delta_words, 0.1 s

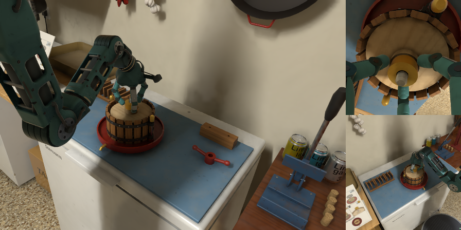R -106 465 779, 2 99 13, -67 10 -73, 49, tips 0 -32 152, 28 16 152, -29 17 153. Base. Camera 611, 5 54 84, 100 -8 0

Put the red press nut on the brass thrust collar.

R right 0 open 4t500498500i503501500m499501500 B500500500
